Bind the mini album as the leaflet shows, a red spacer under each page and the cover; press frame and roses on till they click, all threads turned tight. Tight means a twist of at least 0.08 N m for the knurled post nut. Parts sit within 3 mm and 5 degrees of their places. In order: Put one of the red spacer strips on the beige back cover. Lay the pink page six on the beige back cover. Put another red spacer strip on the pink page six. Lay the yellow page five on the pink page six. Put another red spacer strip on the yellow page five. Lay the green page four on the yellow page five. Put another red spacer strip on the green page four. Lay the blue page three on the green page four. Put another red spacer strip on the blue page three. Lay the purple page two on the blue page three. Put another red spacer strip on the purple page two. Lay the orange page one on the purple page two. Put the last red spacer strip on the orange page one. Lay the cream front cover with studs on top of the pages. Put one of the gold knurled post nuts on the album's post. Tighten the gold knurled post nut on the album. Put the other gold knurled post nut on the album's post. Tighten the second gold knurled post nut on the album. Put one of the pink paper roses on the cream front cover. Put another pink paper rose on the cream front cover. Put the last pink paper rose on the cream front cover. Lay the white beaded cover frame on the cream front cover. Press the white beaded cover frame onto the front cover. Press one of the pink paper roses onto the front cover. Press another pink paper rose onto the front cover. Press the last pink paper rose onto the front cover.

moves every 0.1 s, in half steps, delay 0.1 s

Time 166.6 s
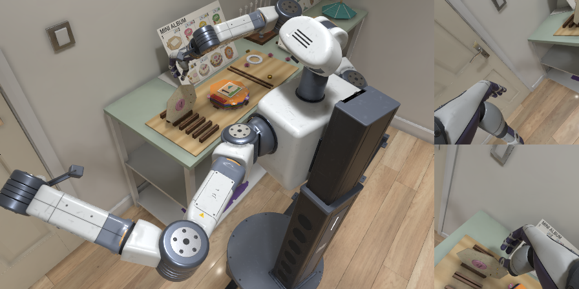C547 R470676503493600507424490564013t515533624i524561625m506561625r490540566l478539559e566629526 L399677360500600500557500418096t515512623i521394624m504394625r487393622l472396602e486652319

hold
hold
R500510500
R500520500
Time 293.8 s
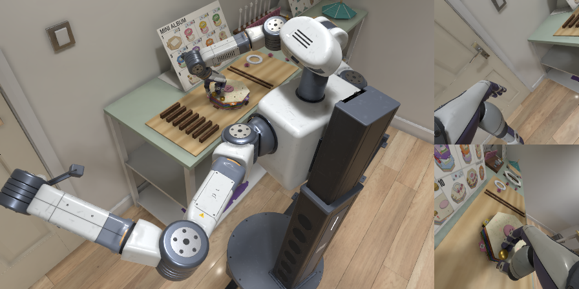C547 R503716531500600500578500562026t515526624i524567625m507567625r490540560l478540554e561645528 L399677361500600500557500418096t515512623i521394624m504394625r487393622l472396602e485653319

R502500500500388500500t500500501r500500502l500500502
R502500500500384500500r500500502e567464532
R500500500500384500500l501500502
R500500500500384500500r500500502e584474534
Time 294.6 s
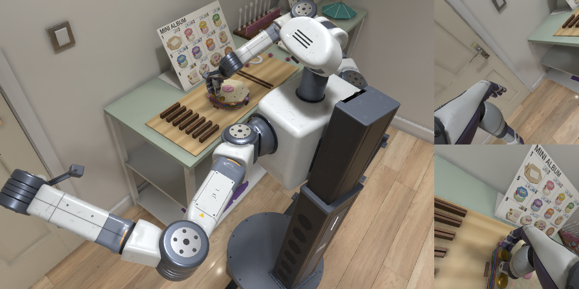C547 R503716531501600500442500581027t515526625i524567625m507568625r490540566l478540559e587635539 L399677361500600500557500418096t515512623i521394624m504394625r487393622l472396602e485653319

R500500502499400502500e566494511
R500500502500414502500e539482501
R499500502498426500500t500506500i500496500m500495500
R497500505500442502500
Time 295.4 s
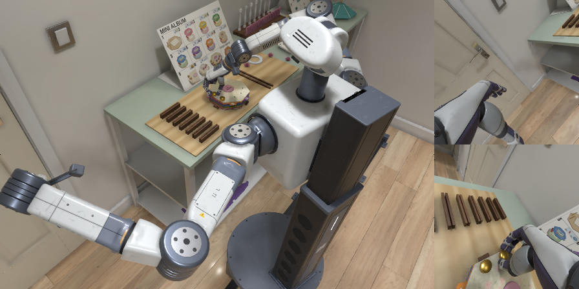C547 R503716531499600500400499505018t515529625i524562626m507561626r490540566l478540559e602634542 L399677361500600500557500418096t515512623i521394624m504394625r487393622l472396602e485653319

R500500500500504498500i499494499
R502502500500526498500i500498500m500498500e498504500
R502502501500550498500t501512497i499496498m499493498r500500499
R502502501500566500500t502520494i498492497m499489496r500500497l501500497
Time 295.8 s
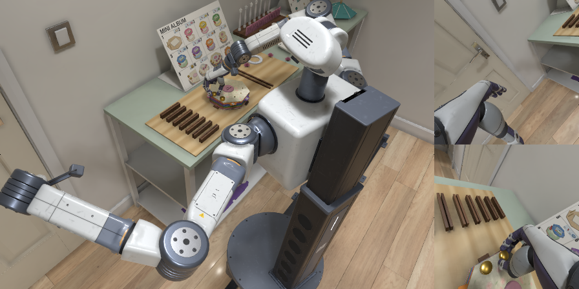C547 R503716531500600500401500515016t515529624i524559626m507561626r490540566l478540559e602635542 L399677361500600500557500418096t515512623i521394624m504394625r487393622l472396602e485653319

R500500502500572500500t503524492i498489496m499487494
R500500502500574500500t504523492i498488495r500500497
R500500502500576500500m499486494r500500497l501501498
R500500502500564500500t506524491m499485493l501501498
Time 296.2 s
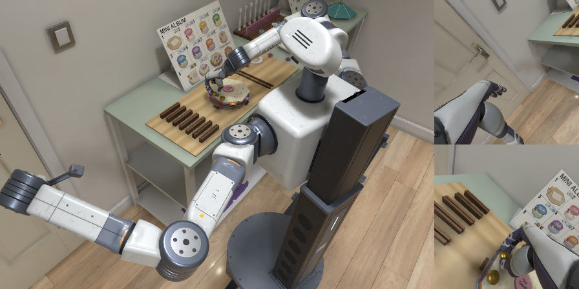C547 R503716531500600500419500559013t513531624i525557625m506561626r490540562l479540556e598635542 L399677361500600500557500418096t515512623i521394624m504394625r487393622l472396602e485653319

R500500502502546500500t506522492i497491496m500487494r500500498l500500498
R502500501500526500500t503510498i499497499m500494498r500501500l500499500
Rt501499500i500501500m500501500r500500501l500499502
Rt502497500i501503500m499503500
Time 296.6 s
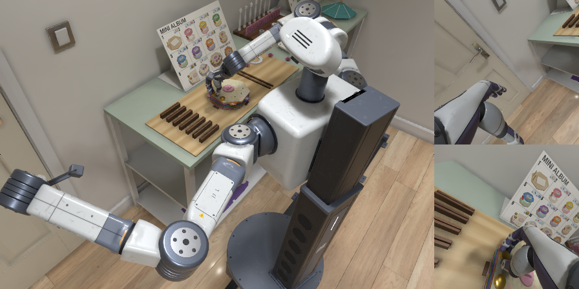C547 R503716531499600500438499579014t510531624i524557625m507562626r490540561l479540555e591636541 L399677361500600500557500418096t515512623i521394624m504394625r487393622l472396602e485653319

Rt502496500i500505500m500504500l500500501
R500500500t503494500i500509500m500506499r500500502l500500501
Rt502497500i500510500m500506499l500500502
Rt502499500i499505501m500504500r500500502
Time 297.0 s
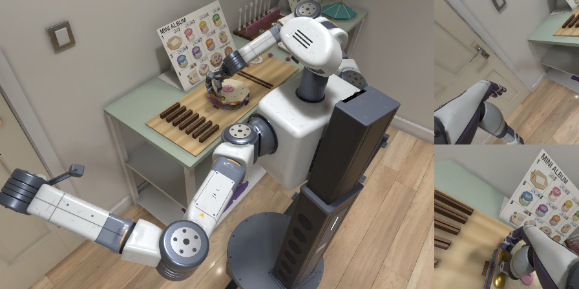C547 R503716531500600500439500579026t513525624i525565625m506567625r490540562l478539556e591636541 L399677361500600500557500418096t515512623i521394624m504394625r487393622l472396602e485653319

Rm500500501r500500502l500500502
Rm500499500r500500502
Rr500500502
Rl501500501
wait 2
R500500500500462500500e528494506
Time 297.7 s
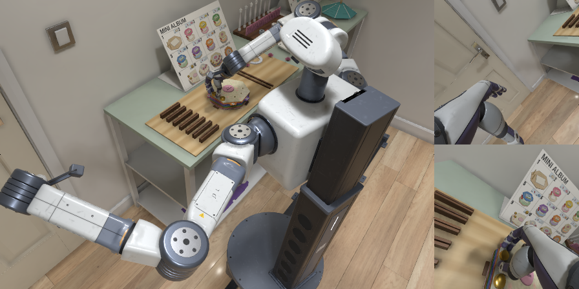C547 R503716531500600500439500579028t514525624i524568626m506568625r490540566l479539559e591636541 L399677361500600500557500418096t515512623i521394624m504394625r487393622l472396602e485653319

R500500500500424500500
R502500501500406500500
R502500500500410500500e542486503
R500498502500424502500t501504500i500494499m500496500
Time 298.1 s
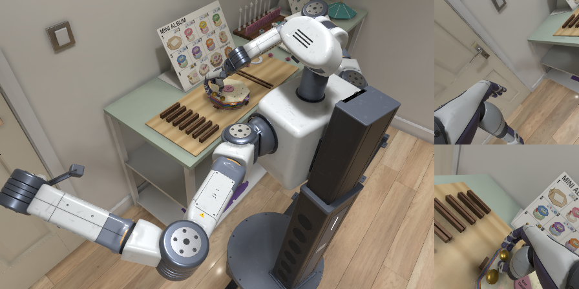C547 R504716531501600500410501543028t515525624i524568626m506568625r490540566l479539559e598636542 L399677361500600500557500418096t515512623i521394624m504394625r487393622l472396602e485653319

R499498504500446502500e514486497
R501500504500468502500t500504500i500495500m500496500
Rt500504500i500496500m500496500
Rt500499500i500496500m500496500
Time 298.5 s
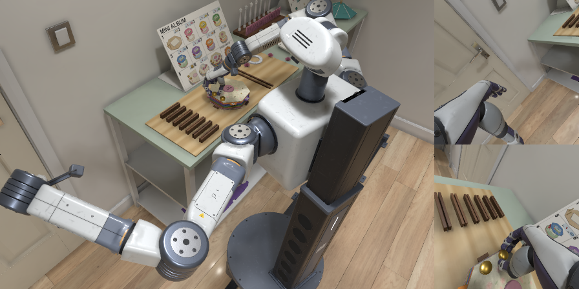C547 R504716532500600500401500511019t515529624i524562625m506564625r490540566l479539559e602633542 L399677361500600500557500418096t515512623i521394624m504394625r487393622l472396602e485653319

R500500500i500499500m500496500
R500500500500512498500t499500500m500501500e503508503
R502500500500538498500t500512497i499495498m500496498r500500499l500500499e499514504
R500500500500558500500t502522493i498490496m500492496r500500497l500500497
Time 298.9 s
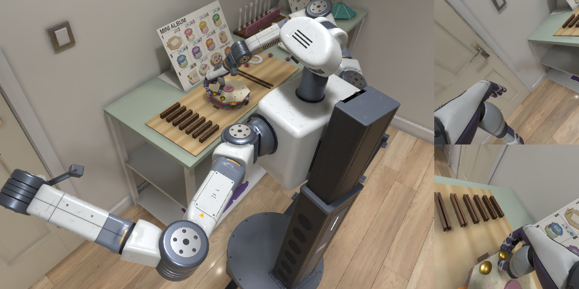C547 R504716532501600500402501521016t515530624i524561625m506562625r490540566l479539559e602635542 L399677361500600500557500418096t515512623i521394624m504394625r487393622l472396602e485653319

R498500500500568502500t503523492i498488496m499489495
R498498500500570502500t504522492i498487496m499488495r500500497l501500497
R500498502500570500500t506523492r500500497e457498492
R501498504500564500500t507524491m500487494r500500497l501501498
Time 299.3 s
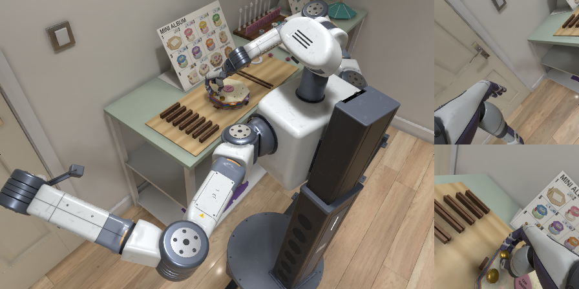C547 R504716531500600500418500557012t511533623i525558625m506561625r490540562l479539556e599636542 L399677361500600500557500418096t515512623i521394624m504394625r487393622l472396602e485653319

R500500502500548500500t509525490i496488495m500486493r500500497l500500498
R502500501500532500500t505513496i498494498m500493497r500500499l500500499
Rt501500500i501500500m499500500r500500502l500499501
Rt501498500i501502500m499502500r500500502
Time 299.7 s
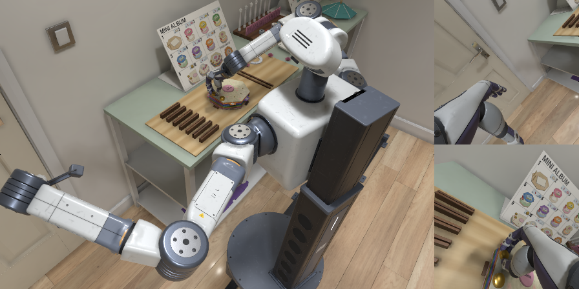C547 R503716532499600500438500578013t509533623i525559625m507562625r490540560l479540554e592636541 L399677361500600500557500418096t515512623i521394624m504394625r487393622l472396602e485653319

Rt502496500i500504500m499504500
Rt503494501i500508500m500506500r500500501l500500501
Rt504495501i499508500m500504500r500500502l500500502
Ri499505500
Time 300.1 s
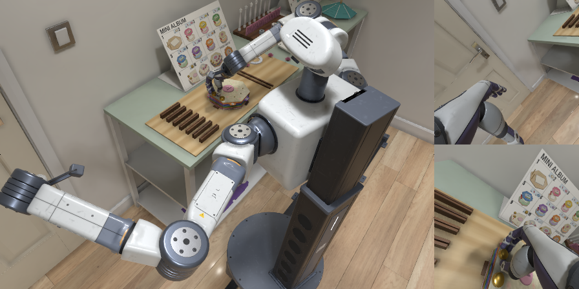C547 R504716532500600500438500579024t512527624i525566625m506567625r491539562l479539556e592636541 L399677361500600500557500418096t515512623i521394624m504394625r487393622l472396602e485653319

Rt502499500i499501500r500500502l500500502
Ri499499500l500500502
Rt501500500r500500502
Rl500500501
Rr499501501
hold
R500500500500494500500
R500500500500462500500e528496506
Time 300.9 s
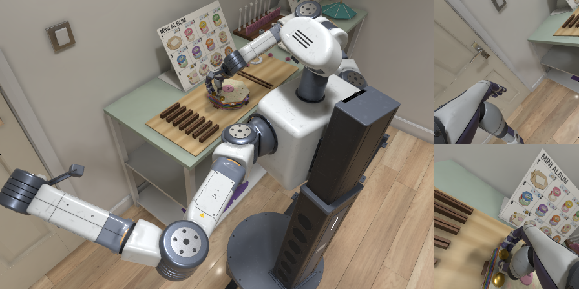C547 R504716532500600500438500579027t515526624i524568625m506568625r490540566l478539559e592636541 L399677361500600500557500418096t515512623i521394624m504394625r487393622l472396602e485653319

R500500500500426500500
R500500500500410500500
R502500500500412500500e542488503
R499498502500426500500t500505500i500495500m500495500
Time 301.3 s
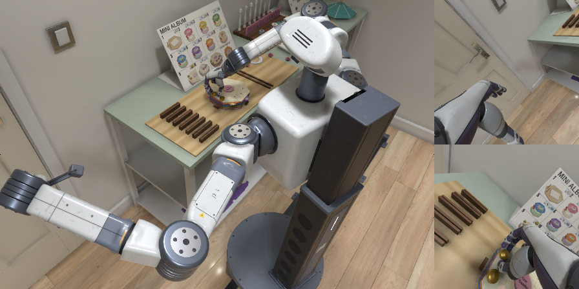C547 R504716531500600500410500543027t515526624i524568625m506568625r490540566l478539559e601636542 L399677361500600500557500418096t515512623i521394624m504394625r487393622l472396602e485653319

R497498503500444502500t500504500e512486497
R497498503499468502500t500504500i500495500m500495500
R500500502500486502500t500504500i500495500m500495500
R500500502500496500500t500499500i500495500m500495500
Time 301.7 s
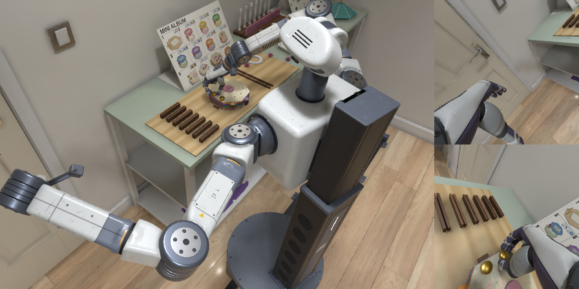C547 R503716532500600500401500511018t515529624i524562625m506563625r490540566l478539559e602634542 L399677361500600500557500418096t515512623i521394624m504394625r487393622l472396602e485653319

Rm501500500
R500502500500514500500t501511497i499495498m500496498r500500499e500508502
R502502500500538500500t502522493i498491496m499491495r500500497l501501498e499516504
R502500500500558500500t502525492i498489496m499489495
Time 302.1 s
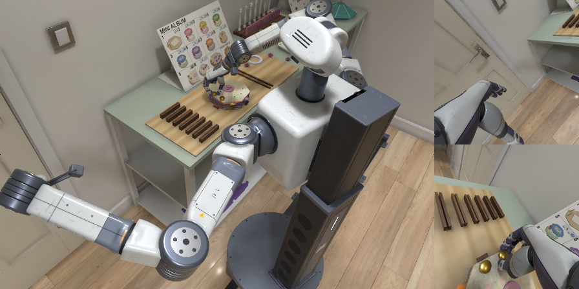C547 R503716532500600500401500513016t515529624i524559626m507561625r490540566l478539559e602634542 L399677361500600500557500418096t515512623i521394624m504394625r487393622l472396602e485653319

R500498500500568500500i498489496r500500497l501501497
R499498502500570500500t504522492i497488495m500488495r500500497
R499498502500570500500t507524491i497487495m499486494l500500498e457498492
R499498502500564500500t509525490m499486493r500500497l500500498
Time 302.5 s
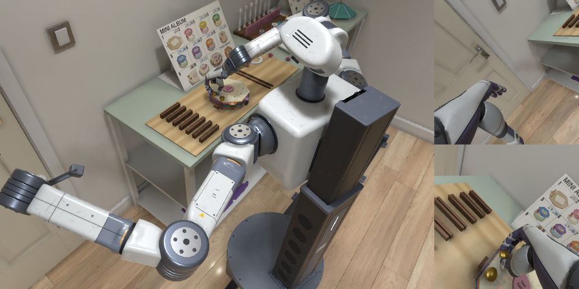C547 R503716532500600500418500557012t510533623i524558625m506561625r490540561l479540556e597637542 L399677361500600500557500418096t515512623i521394624m504394625r487393622l472396602e485653319

R500498502502550500500t511525490l500500498
R501498504500532500500t512526490m500485493r500501497l500501498
R503500505500516500500
Rt514526490r500501498l500501498
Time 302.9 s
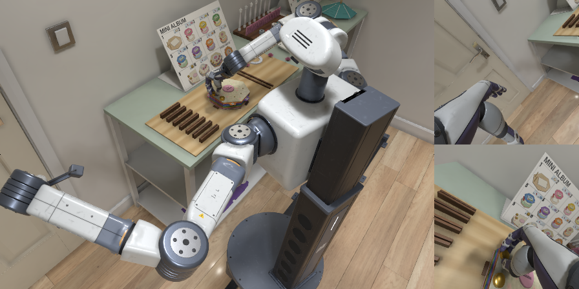C547 R503716531500600500436500577011t508533623i525556624m506562625r490540559l478540553e592637541 L399677361500600500557500418096t515512623i521394624m504394625r487393622l472396602e485653319

R503500503
Rt515526489r500501499
Rt512520493i497492497m499488495
Rt504507498i499497499m500496498
Rt500499500i500501500m500501500r500499501
Rt500497500i500503500m500503500
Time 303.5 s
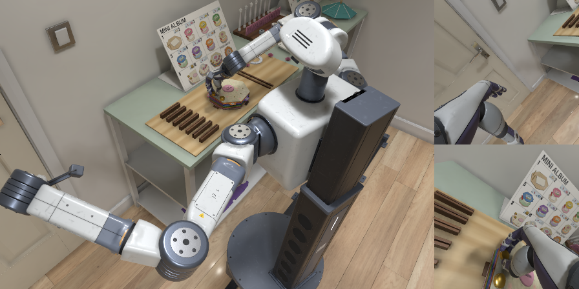C547 R503716531499600500438499578013t508532623i525557625m507562625r490542557l478541551e591637541 L399677361500600500557500418096t515512623i521394624m504394625r487393622l472396602e485653319

Rt500496500i500504500m500505500
Rt504493500i500509500m500506500r500500502l501499504
R500500500t505495501i500510500m500504500r500501504l500499503
Rt505498501i499506500r500500504l501498505
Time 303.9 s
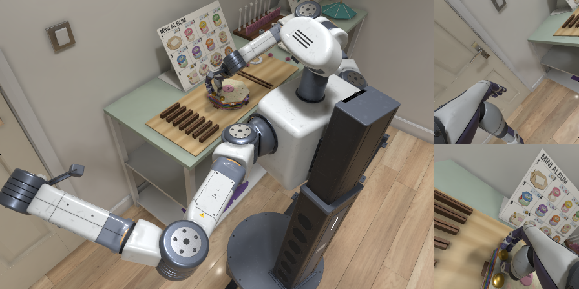C547 R504716532500600500439500579026t510526624i525565625m507568625r490541559l478541553e592637541 L399677361500600500557500418096t515512623i521394624m504394625r487393622l472396602e485653319

R500498500l500499504
R500492500t502501500i499499500r500500502l501499504
R500482500r500500502l500500502
R500466500r500500502l500500502e507474494
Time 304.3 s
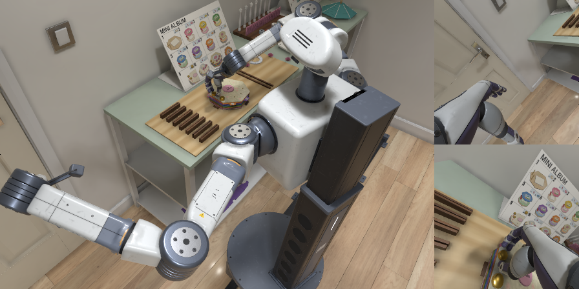C547 R503715532500600500439500579029t514525624i524569625m507569625r490541563l479539558e592636541 L399677361500600500557500418096t515512623i521394624m504394625r487393622l472396602e485653319

R500452500r500500502l500500501
R500452498r500500502
R500464498
R500480500r500499501
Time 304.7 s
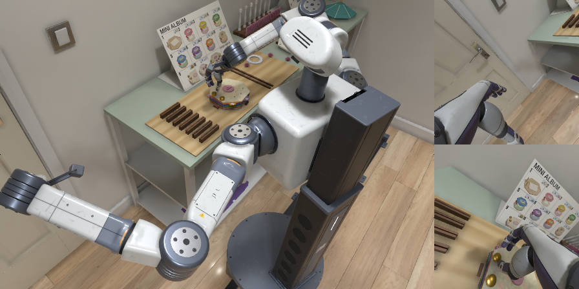C547 R503707532500600500439500579028t515526624i524568625m507569625r490541565l478539560e593631540 L399677361500600500557500418096t515512623i521394624m504394625r487393622l472396602e485653319

hold
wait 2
Rt500499500i499502501m500499500
Rt500491502i498511503m499491494
Rt500478502i496524502m498478477
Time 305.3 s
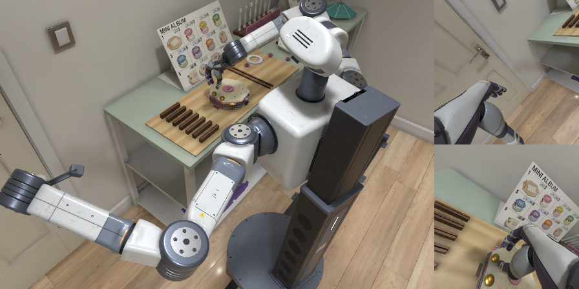C547 R503705532500600500438500579029t514525624i523570626m507568625r490540566l478539560e594630539 L399677361500600500557500418096t515512623i521394624m504394625r487393622l472396602e485653319

Rt501469499i494530498m499478462
Rt501472497i495524496m499487461
Rm501496478
Ri497505498m501500489
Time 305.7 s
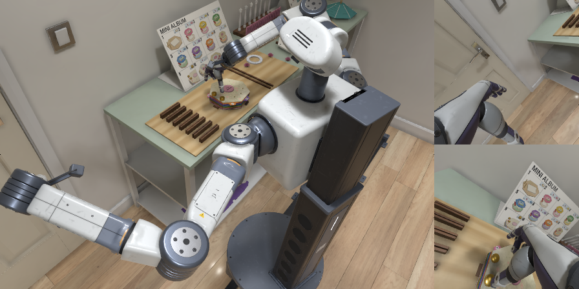C547 R503705532500600500438500579067t515491624i518603625m505543582r490540566l478539560e594630539 L399677361500600500557500418096t515512623i521394624m504394625r487393622l472396602e485653319

Rm501500495
hold
hold
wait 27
R507500513t500515502i500484501
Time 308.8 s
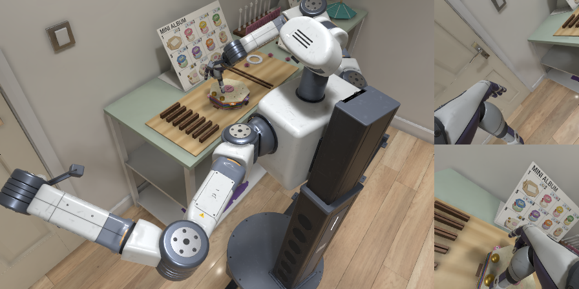C547 R503705532500600500438500579072t515488623i515606623m506543575r490540566l478539560e594630539 L399677361500600500557500418096t515512623i521394624m504394625r487393622l472396602e485653319

R515500527500502500500t500516500i500481497
R531502552t500513498i500484493
R542502572500504500500t500509493i501487484e556506512
R551502589500506500500t500511486i501490487e568506511
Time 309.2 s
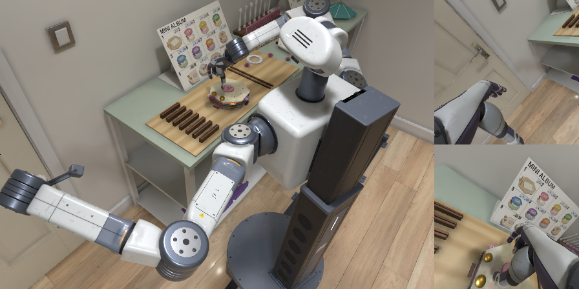C547 R507705539500600500439500579044t516505623i515584619m506543575r490540566l478539560e598631541 L399677361500600500557500418096t515512623i521394624m504394625r487393622l472396602e485653319

R554502592t500510485i500497492e565508507
R554504592500504500500t499504492i499501499e565514507
R552502591500504500500t499504499i500495499m500500499r500500499l501500499e559514505
R552504591500506500500t500503498i500497499r500501500l501500500e556516503
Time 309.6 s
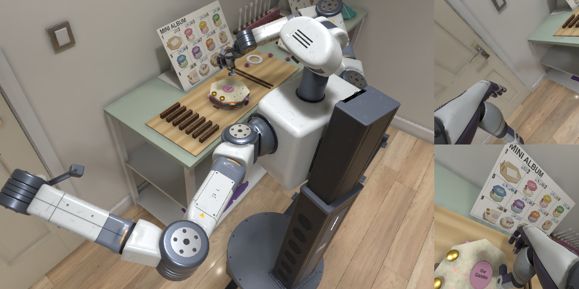C547 R519706558500600500442500582030t515515609i516577608m506543574r490540566l479539559e613634543 L399677361500600500557500418096t515512623i521394624m504394625r487393622l472396602e485653319

R554504592500506500500t501505497i501496498e549516501
R554510592500506500500t501511496i501492497m500500497r500500498l500500498e546520502
R551516589t501500500i500501501m500500501r500500501l499500500e537520502
R551526589500504500500t500497500r500500501l500500501e529520501
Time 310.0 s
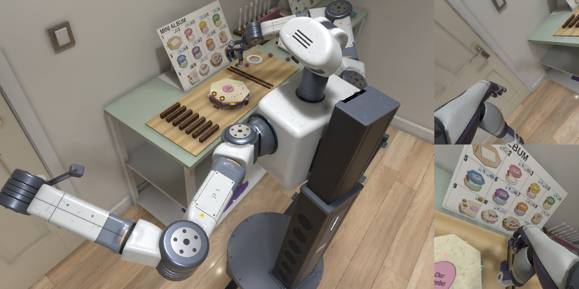C547 R528707574500600500445500583018t516524606i517570606m506543572r490540565l479539558e621636543 L399677361500600500557500418096t515512623i521394624m504394625r487393622l472396602e485653319

R551532587502506500500m500500502
R551534587
R549532587502506500500t500499500i500501500
R549532585
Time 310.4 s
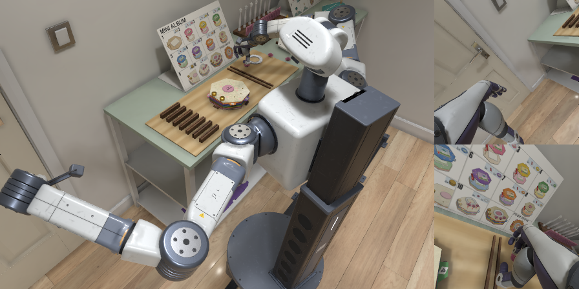C547 R538713591500600500447500585025t516519606i516575608m506543574r490540566l479539560e626641543 L399677361500600500557500418096t515512623i521394624m504394625r487393622l472396602e485653319

R545530580500504500500
R537524561500504500500e502514501
R524516542
R511506520
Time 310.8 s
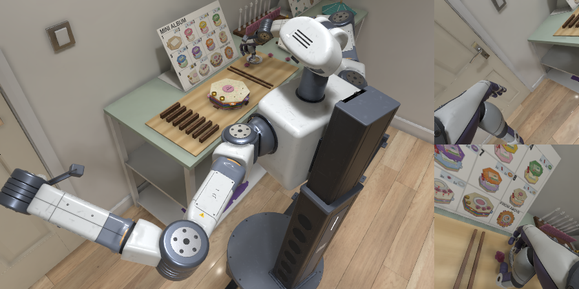C547 R546719605500600500450500586026t516519606i516575608m506543574r490540566l479539560e627646544 L399677361500600500557500418096t515512623i521394624m504394625r487393622l472396602e485653319

hold
R500500500
hold
hold
R500510500
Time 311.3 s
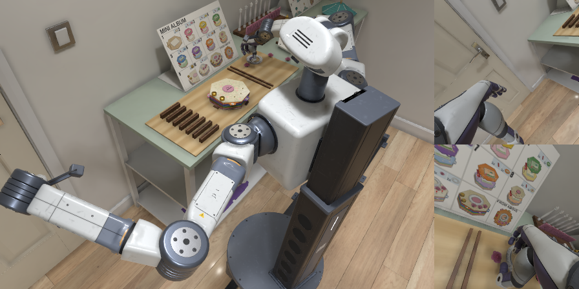C547 R547719607500600500450500587026t516519606i516575608m506543574r490540566l479539560e627646544 L399677361500600500557500418096t515512623i521394624m504394625r487393622l472396602e485653319

R500522500
R500540498
R498548500
R500548500
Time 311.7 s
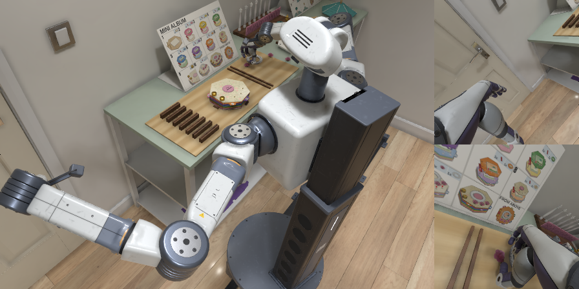C547 R547725607500600500450500587026t516519606i516575608m506543574r490540566l479539560e626649545 L399677361500600500557500418096t515512623i521394624m504394625r487393622l472396602e485653319

R498538500t501504500i501495500
R500526500
R500516500i500495500
Rt500502500i500495500
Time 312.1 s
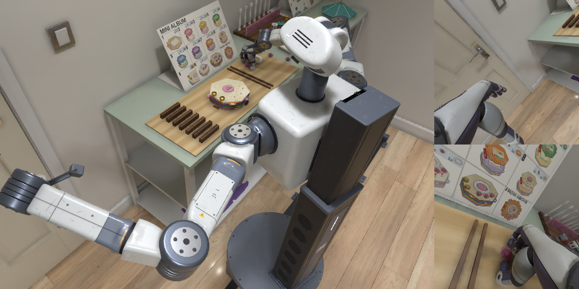C547 R547731607500600500450500587020t517522606i517570608m506543574r490540566l479539560e625652545 L399677361500600500557500418096t515512623i521394624m504394625r487393622l472396602e485653319

Ri500495500
Rt500503500i500495500
Rt501503500i501495500
Rt501504500i501495500
